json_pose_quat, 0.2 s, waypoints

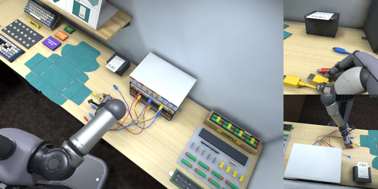R 516 -54 12, 30 63 -71, 90 -44 0, 4, tips 14 25 105, 14 46 106, 5 37 57, -8 34 52. Base. Camera 81 -424 1130, 44 12 -89, 36 -93 5
{"arm": {"position": [0.516, -0.054, 0.012], "rotation": [0.203, -0.785, -0.491, -0.319], "gripper": 0.004, "thumb": [0.014, 0.025, 0.105], "index": [0.014, 0.046, 0.106], "middle": [0.005, 0.037, 0.057], "ring": [-0.008, 0.034, 0.052]}, "base": [0.000, 0.000, 0.000]}

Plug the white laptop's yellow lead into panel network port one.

{"arm": {"position": [0.517, -0.054, 0.021], "rotation": [0.202, -0.785, -0.491, -0.320], "gripper": 0.000, "thumb": [0.015, 0.050, 0.095], "index": [0.018, 0.023, 0.094], "middle": [0.005, 0.037, 0.055], "ring": [-0.008, 0.034, 0.050]}}
